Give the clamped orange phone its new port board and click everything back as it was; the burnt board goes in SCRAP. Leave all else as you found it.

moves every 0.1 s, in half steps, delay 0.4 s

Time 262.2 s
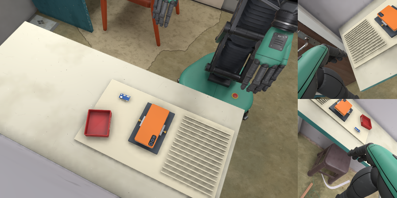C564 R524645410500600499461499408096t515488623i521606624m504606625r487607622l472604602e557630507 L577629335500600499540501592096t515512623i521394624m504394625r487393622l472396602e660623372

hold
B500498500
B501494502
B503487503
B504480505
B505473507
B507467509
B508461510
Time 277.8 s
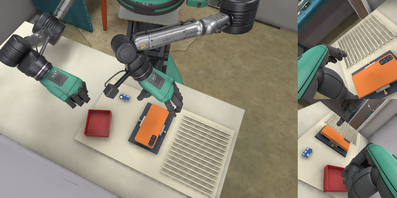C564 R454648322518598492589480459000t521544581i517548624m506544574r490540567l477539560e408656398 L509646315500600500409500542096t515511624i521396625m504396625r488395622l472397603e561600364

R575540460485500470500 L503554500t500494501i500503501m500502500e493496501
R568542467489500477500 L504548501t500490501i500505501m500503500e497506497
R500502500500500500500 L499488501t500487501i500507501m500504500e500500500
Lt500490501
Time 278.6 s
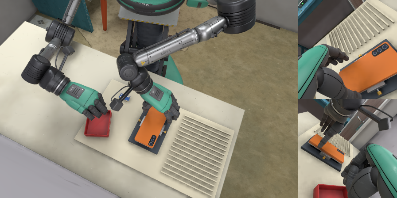C564 R468654314536591481583459461000t521544581i517548624m506544574r490540567l477539560e415664398 L510659315500600499409501542072t515493626i521408627m504403625r488400622l472400605e561598365

Re483490503
Re477484505
Re480484505
hold
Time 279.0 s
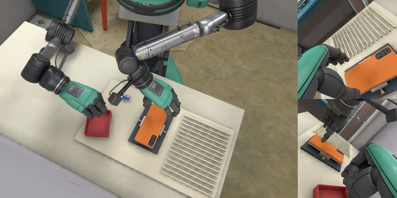C564 R468653314536591481583459462000t521544581i517548624m506544574r490540567l477539560e414664398 L510658315500600499409501542068t515489627i521409627m504405625r488400622l472400605e561598365

hold
hold
hold
R500498500e493494501 Lt500516498i500492499m500496500
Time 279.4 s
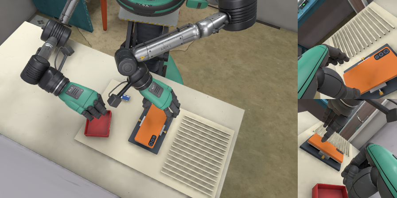C564 R467654314536591481583459462000t521544581i517548624m506544574r490540567l477539560e410661399 L510658315500600499409501542068t515489627i521409627m504405625r488400622l472400605e561598365

Re474480505
Re459464509
Re453454512
R497498500e456452512 Lm500499500
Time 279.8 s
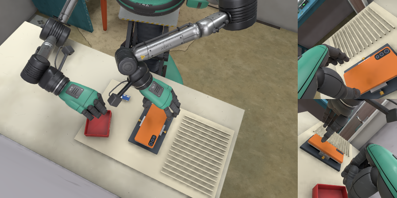C564 R468654314536591481583459462000t521544581i517548624m506544574r490540567l477539560e410661399 L510658315500600499409501542068t515490627i521408627m504405625r488400622l472400605e561598365

Re462452512
Re466450511
Re470448510
Re474450508
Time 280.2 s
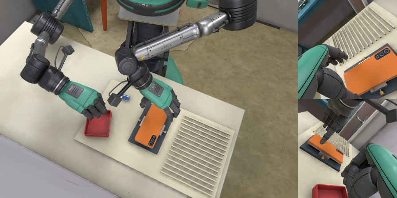C564 R468653314536592481583460462000t521544581i517548624m506544574r490540567l477539560e401652401 L510658315500600499409501542089t515505625i521401626m504401625r488400622l472400605e561598365

hold
Re493484504
R500500500
hold
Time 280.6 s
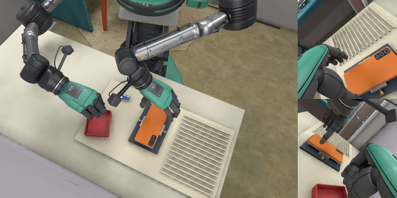C564 R468654314536592482583460462000t521544581i517548624m506544574r490540567l477539560e395642403 L510658315500600499409501542089t515505625i521401626m504401625r488400622l472400605e561598365

hold
R516508496497500494500 L500512500
R533518491494500489500 L501524501
R547530485495500486500 L501530501
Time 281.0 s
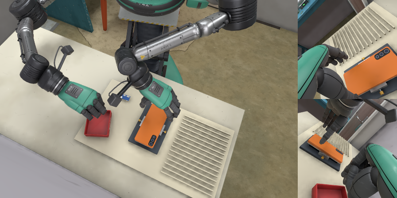C564 R467654314536592482583460462000t521544581i517548624m506544574r490540567l477539560e394640403 L510658315500600499409501542089t515505625i521401626m504401625r488400622l472400605e561598365

R555534480495500486500 L501528501
R558536477496500490500 L501516501
R557534475 L501506501
R548530478
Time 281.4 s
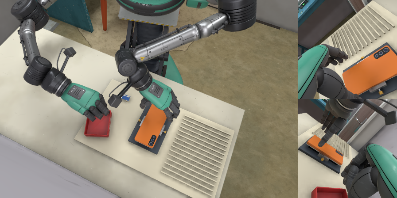C564 R472656313541589480581455463000t521544581i517548624m506544574r490540567l477539560e397644402 L510661315501600499409501542089t515505625i521401626m504401625r488400622l472400605e561600364

R537524484
R521514490
hold
hold
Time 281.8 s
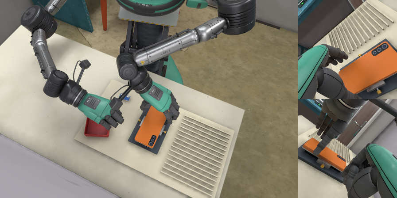C564 R484663308546586478578449464000t521544581i517548624m506544574r490540567l477539560e404648397 L510664315500600499409501542089t515505625i521401626m504401625r488400622l472400605e561601364

hold
hold
R508508500e501496499 L500508500
R520516500 L500518500
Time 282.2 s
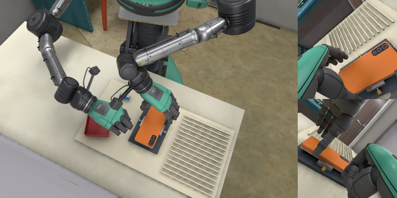C564 R488665306546586478578449464000t521544581i517548624m506544574r490540567l477539560e406649396 L510664315500600499409501542089t515505625i521401626m504401625r488400622l472400605e561601364

R524520499 L500522500497502500500
R523522500 L500520500
R514518500 L500510500500500500500
R507516502
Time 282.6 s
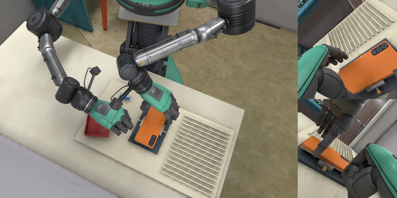C564 R489667306546586478578449464000t521544581i517548624m506544574r490540567l477539560e407649395 L510666315501600499409501542089t515505625i521401626m504401625r488400622l472400605e561601364

R503514500 L499500501
R503516500
R501514499
R500518500
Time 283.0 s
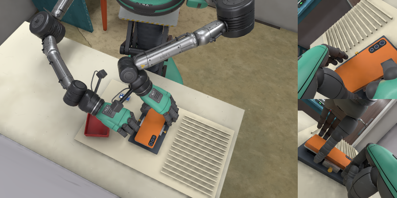C564 R493671306546586478578449464000t521544581i517548624m506544574r490540567l477539560e409651395 L510669315501600499409501542089t515505625i521401626m504401625r488400622l472400605e561603363

R500518500501498501500
hold
hold
hold
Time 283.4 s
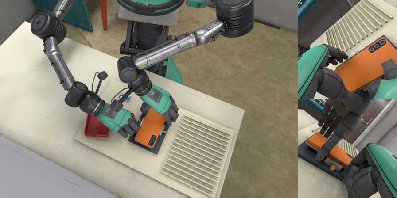C564 R493672306546586477578448464000t521544581i517548625m506544574r490540567l477539560e409652395 L510669315501600499410501543089t515505625i521401626m504401625r488400622l472400605e560603363

hold
L501500496
Ri500498499
hold
Ri501497499
Ri501495499
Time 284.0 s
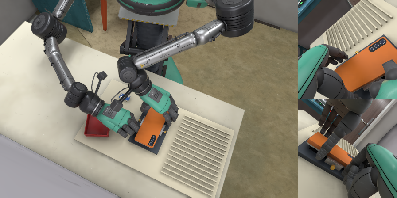C564 R493672306547586478578448464000t521544581i517549625m506544574r490540567l477539560e409652395 L510669315501600499410501543089t515505625i521401626m504401625r488400622l472400605e560603363

hold
Ri500497499 Lt500496500i500503500m500505500r500505500l500501501
R503516500
Li500503499m500505500r500505500l501502501
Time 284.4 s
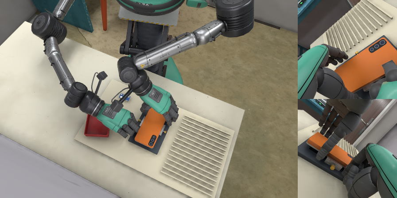C564 R493672306547586478578448464000t521544581i517549625m506544574r490540567l477539560e409652395 L510669315501600499409501543089t515505625i521401626m504401625r488400622l472400605e560603363

Lt500497499i500503499m500505500r500505500l501505502
Lt500497500i500504500m500505500r500505500
Lt500496500i500506500m500505500r500505500l500503501
Lt500495500i500506500m500505500r500505500l500503501
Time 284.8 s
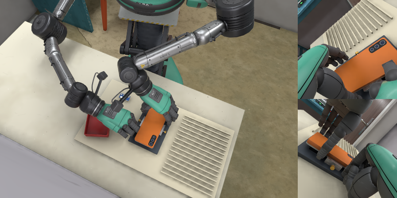C564 R493672306547586478578448464000t521544581i517548625m506544574r490540567l477539560e409652395 L510669315501600499409501543081t515501625i521404626m504406625r488405622l472402606e560603363

Li500505500m500505500r500505500l500508502
Lt500496500i500505500m500505500r500505500l500510502
Lt500496500i500505500m500499500r500499500
Lt499500500i500501500m499500500r499500500
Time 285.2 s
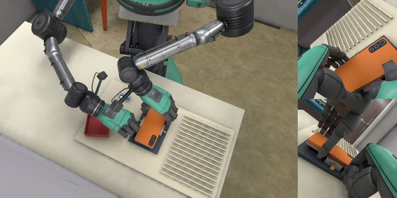C564 R493672306547586478578448464000t521544581i517548625m506544574r490540567l477539560e409652395 L510669315501600499409501543070t515497625i521411625m504412625r488412622l473407608e560603363

Lt500485499i500507500m500504499r500502500
Lt502470496i500516499m500509499r500504500
Lt503459491i500523497m501512498r501506500
L500498497501500501500m500512498
L500498497501500504500t503460491i499525497m500515498r500506500l500503500
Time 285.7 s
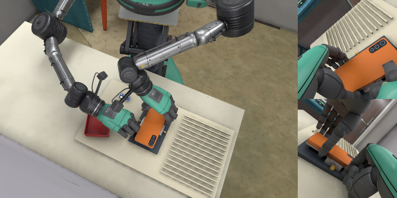C564 R493672306547586478578448464000t521544581i517548625m506544574r490540567l477539560e409652395 L510669315501600499410501543063t515492624i521414625m504413625r487413622l473417610e561603363

L503496497503500506500t503460490
L501494499503500506500
L500492497503500506500t503459490
L500490497503500506500
L501496499503500506500
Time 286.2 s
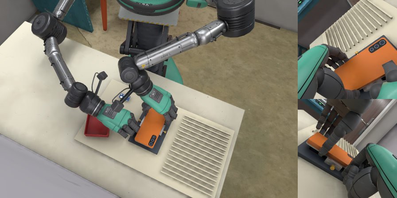C564 R493672306547586478578448464000t521544581i517548625m506544574r490540567l477539560e409652395 L510669315499600500410499543062t515491625i521415625m504414625r487414622l473419610e562603363

L501496499
L501494499
L500492497499498499500
L499492499499498496500
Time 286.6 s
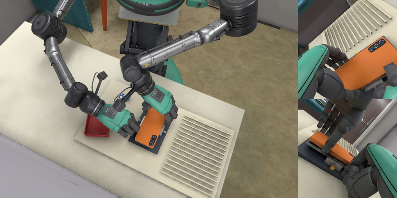C564 R493672306547586478578448464000t521544581i517548625m506544574r490540567l477539560e409652395 L510667315495600501410495543061t516491625i521415625m504415625r487414622l473420610e563603364

L499492499497500491500
L499490499497500491500
L499490499497500494500t501459490m501513498r501506499
L501494499497500497500
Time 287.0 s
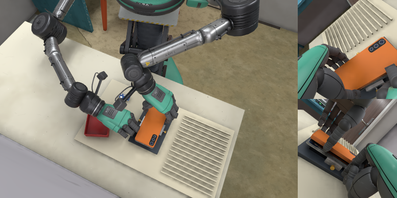C564 R493672306547586478578448464000t521544581i517548625m506544574r490540567l477539560e409652395 L510665315496600501409496542061t516491625i521415625m504415625r487414622l473420610e563602364

L501498499
hold
hold
L516498496e513492504
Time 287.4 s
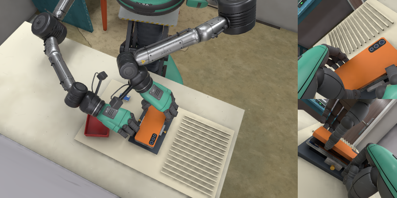C564 R493672306547586478578448464000t521544581i517548625m506544574r490540567l477539560e409652395 L510664315500600498409501542061t516491625i521415625m504415625r488415621l473420610e561601364

L535494493e530488507
L564494491t500459490r500506500e552490511
L588496490500502500500e573494515
L612502489e592500522
L627498485499502499500e603500534
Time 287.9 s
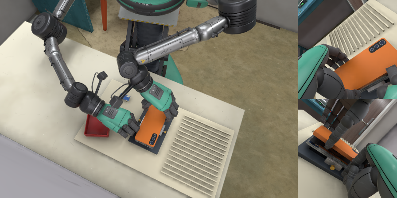C564 R493672306547586478578448464000t521544581i517548625m506544574r490540567l477539560e409652395 L512663315500600498409501542061t516491625i521415625m504415625r488415621l473420610e564600365

L636502485e604508541
L633502485499502499500e598512547
L620504486e584514546
L602510487
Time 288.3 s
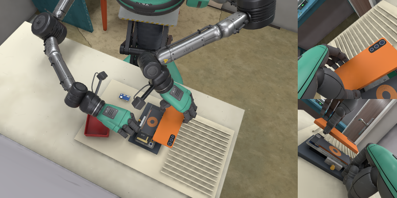C564 R493672306547586478578448464000t521544581i517548625m506544574r490540567l477539560e409652395 L535662313500600498410501544061t516491625i521415625m504414625r487414621l473420610e582599370

L569526491
L540540495
L517540497
L504532499
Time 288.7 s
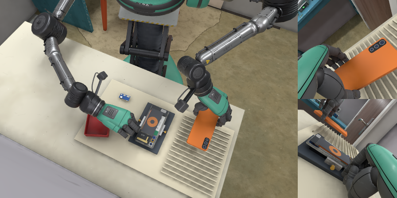C564 R493672306547586478578448464000t521544581i517548625m506544574r490540567l477539560e409652395 L557663311501600497410502545061t516491625i521415625m504414625r487414621l473420610e600602379

L499522499
L499518499
L500512497
hold
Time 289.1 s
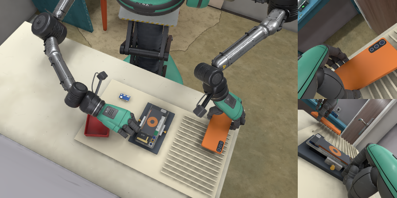C564 R493672306547586478578448464000t521544581i517548625m506544574r490540567l477539560e409652395 L565670310501600497410502544061t516491625i521415625m504414625r487414621l473420610e603606380

hold
hold
Lt499478497i500512499m500507499r500503500
Lt500501500i500501500m500501500r500501500
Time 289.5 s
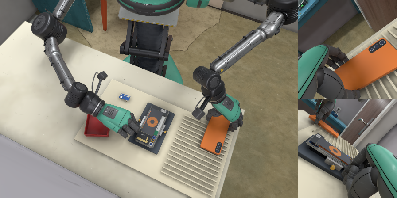C564 R493672306547586478578448464000t521544581i517548625m506544574r490540567l477539560e409652395 L565673310501600497410502544061t516491625i521415625m504414625r487414621l473420610e602607380

Li500499500m500499500r500499500l500499500
Lt500501500i500498500m500498500r500498500l500498500
Li500497500m500497500r500497500l500497500
Lt500501500i500497500m500497500r500497500l500497500
Lt500508500i500492500m500492500r500492500l500489498
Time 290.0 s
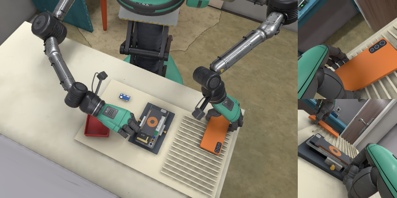C564 R493672306547586478578448464000t521544581i517548625m506544574r490540567l477539560e409652395 L565673310501600497410502544065t515494624i521414625m504414625r487414622l473420610e602607379

Lt500512500i500488500m500488500r500487500l500486496
Lt500509500i500491500r500490500l500488496
Li500497500m500497500r500497500
L499500499i500502500
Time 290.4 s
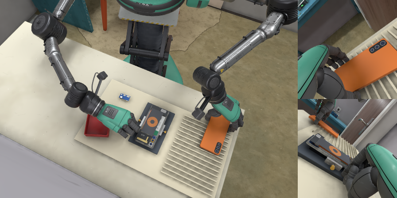C564 R493672306547586478578448464000t521544581i517548625m506544574r490540567l477539560e409652395 L565673310501600497410502544073t515497625i521409625m504409625r487409622l472413609e602607379

Ri501497499 L499496499t500499500i500502500
L500490497
L501484499
L501478499
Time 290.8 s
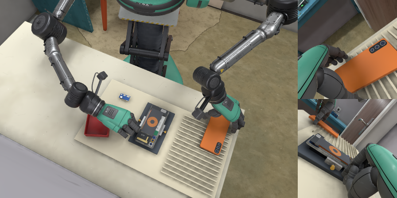C564 R493672306547586478578448464000t521544581i517548625m506544574r490540567l477539560e409652395 L565673310501600497410502544090t515506624i521401626m504401625r487400622l472401605e602607379

L501472499e500486506
Ri500497498 L500470497e500486506
L500470497e501486507
Ri500496498 L499480499
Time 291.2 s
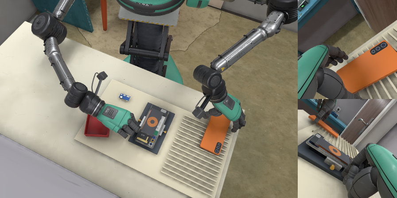C564 R493672306547586478578448464000t521544581i518548625m506544574r490540567l477539560e409652395 L565669310501600497410502544088t515505625i521402625m504401625r487401622l472401605e603606380

Ri499501500 L500490497
Ri500496499
Ri499501500
Ri501495498
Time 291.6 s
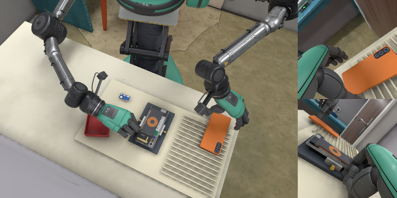C564 R493672306547586478578448464000t521544581i517549624m506544574r490540567l477539560e409652395 L565663310501600497410502544088t515505624i521402625m504401625r487401622l472401605e603603381

Ri500498500
Ri501494498
Ri500498500
Ri500496499
hold
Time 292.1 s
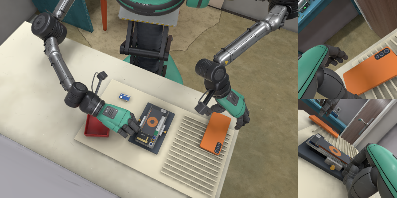C564 R493672306547586478578448464000t521544581i517549624m506544574r490540567l477539560e409652395 L565663310501600497410502544088t515505624i521402625m504401625r487401622l472401605e603603381

Ri501495498
Ri501495498
hold
Ri501496498 Lt500501500i500499500m500507499r500502500
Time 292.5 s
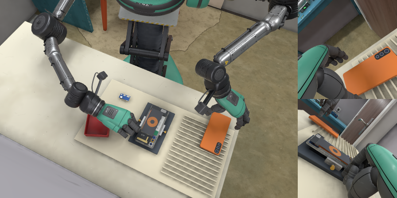C564 R493672306547586478578448464000t521544581i517548625m506544574r490540567l477539560e409652395 L565663310501600497410502544088t515505624i521402625m504401625r487401622l472401605e603603381

L499502499t500503500i498496500m500528492r500519498l501508503
Lt500506499i496494499m501548472r501548482l503530503
Lt500506498i495495498m502543456r503553458l507556483
Lt500504499i498497499m500523462r502533452l506549456
